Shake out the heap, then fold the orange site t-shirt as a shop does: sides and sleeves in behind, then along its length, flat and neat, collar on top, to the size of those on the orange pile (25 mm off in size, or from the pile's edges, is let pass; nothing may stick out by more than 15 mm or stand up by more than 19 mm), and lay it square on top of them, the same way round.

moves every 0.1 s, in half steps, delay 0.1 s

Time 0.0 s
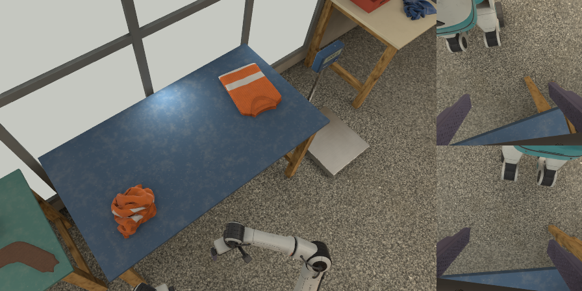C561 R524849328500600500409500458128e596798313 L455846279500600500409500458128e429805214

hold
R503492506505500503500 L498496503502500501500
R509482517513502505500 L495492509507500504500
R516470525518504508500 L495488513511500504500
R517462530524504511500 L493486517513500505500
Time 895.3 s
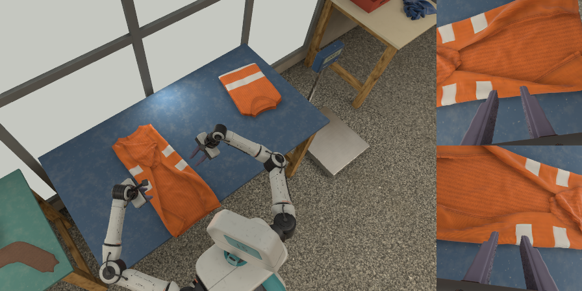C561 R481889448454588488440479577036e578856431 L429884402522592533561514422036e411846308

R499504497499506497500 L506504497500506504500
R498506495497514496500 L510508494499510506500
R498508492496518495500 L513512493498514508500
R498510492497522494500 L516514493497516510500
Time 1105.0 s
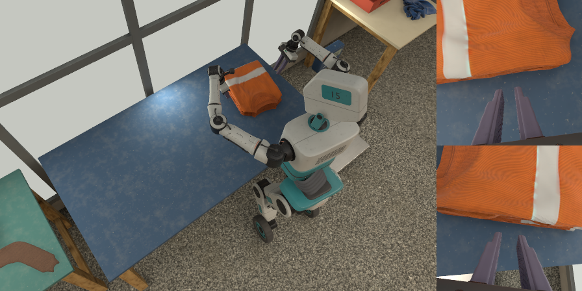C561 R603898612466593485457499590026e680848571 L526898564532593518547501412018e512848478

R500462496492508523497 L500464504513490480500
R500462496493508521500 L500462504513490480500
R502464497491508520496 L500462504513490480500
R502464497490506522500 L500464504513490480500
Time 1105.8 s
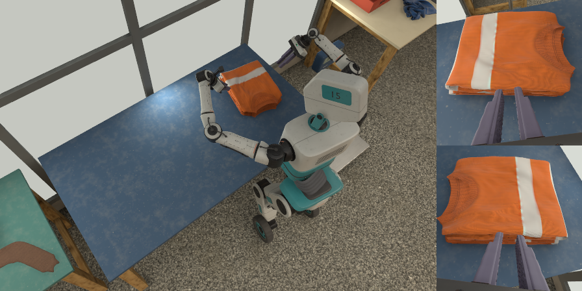C561 R603882610436574480469499595022e695852570 L526882566552575542561502421018e506851467

R497470496492506518497 L502468505512492484500
R497472496495506518500 L500472504511492485500
R498474499496506516500 L500476504510494487500
R499476497495504513500 L500476504509494489500
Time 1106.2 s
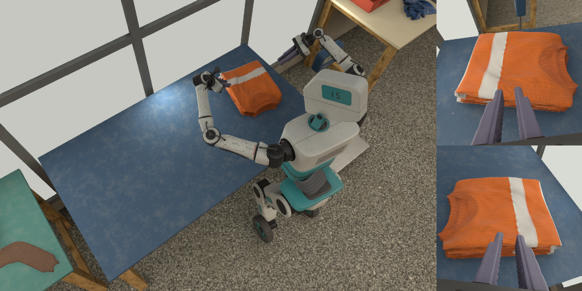C561 R603876609426565480473499596019e700854569 L526875567557565550566501424018e504853463

R501480498494504510500 L500482504506494490500
R500490500 L501488503
R500498500499500502500
hold
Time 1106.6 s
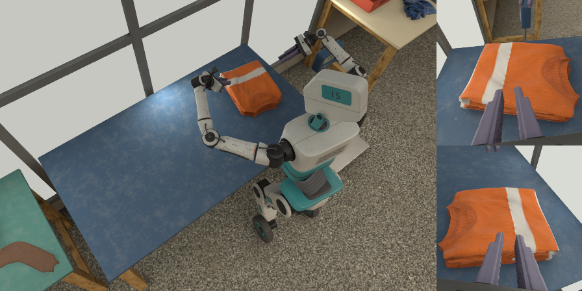C561 R603873609423560480475500597019e702855569 L526873567559561554568500426018e504853461

hold
L498506515500494500500
L499510530499486502497e501494507
L501514539496482503500e503492511
L499514543496478503500
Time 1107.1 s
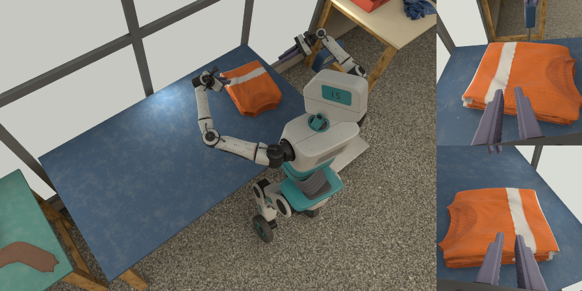C561 R603873609423560480475500597019e702855569 L526874572555562557572500431018e504853463

L499516547496476503500
L498520549496474503500
L497524551495472504497
L494526552494470503496
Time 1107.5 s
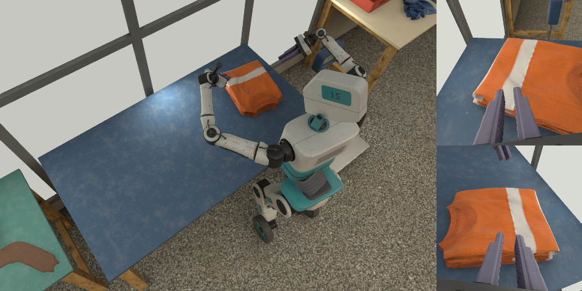C561 R603873609423560480475500597019e702855569 L526878582542565563584499445012e506852467

L493526549494470503500
L491528548495468504500
L492528546495468504500
L493530544494470503500
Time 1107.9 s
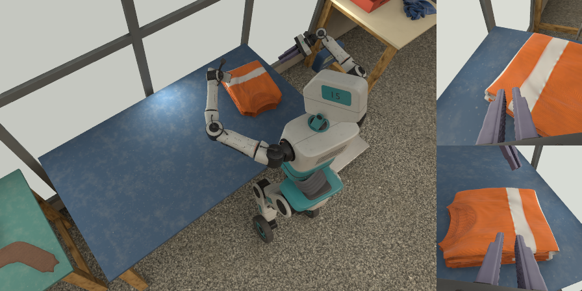C561 R603873609423561480475500597019e702855569 L524885593525569568594499466011e509850474

L491530541495470502500
L489530535496470503503
L490528531496474503500
L492526530496478503500
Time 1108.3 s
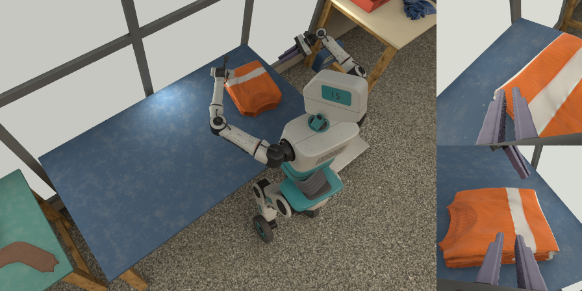C561 R603873609423561480475500597019e702855569 L523891602509572569599500488011e514849481

L493526526497480501500
L494526519497484501503
L493524517497486501495
L495520513497488501500
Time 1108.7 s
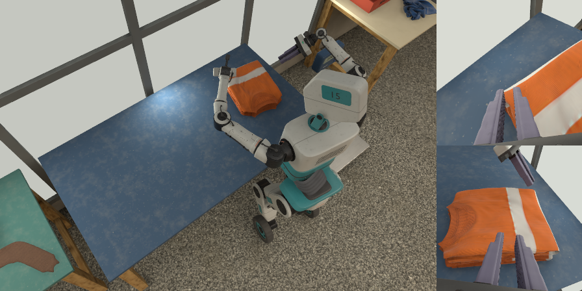C561 R603873609423561480475500597019e702855569 L521897607499574568600500501014e518850487

L498512508
L499504502500498500500
hold
hold
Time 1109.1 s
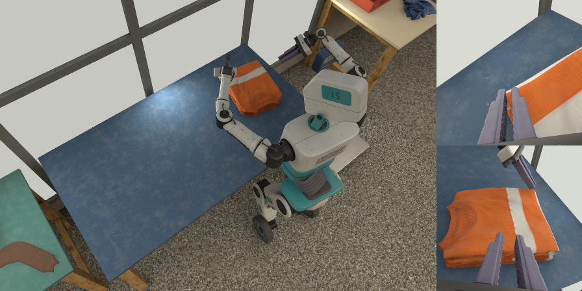C561 R603873609423560480475500597019e702855569 L521899608496574567600500506009e519850488

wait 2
L500502500
L502508501
L502512501
L502512501
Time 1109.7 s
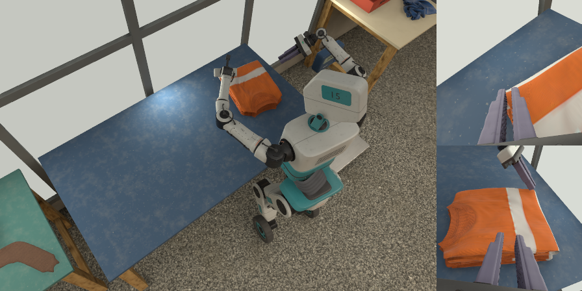C561 R603873609423560480475500597019e702855569 L521900608496574567600500506009e519851488

L500510500
L500510500
L500510500500498500497
L502510501
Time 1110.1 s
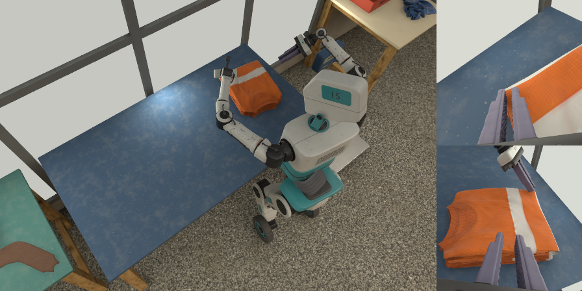C561 R603873609423560480475500597019e702855569 L521903608496574567600500506009e520852488

L502510501
L502512501
L500512500498500499507
L500510500
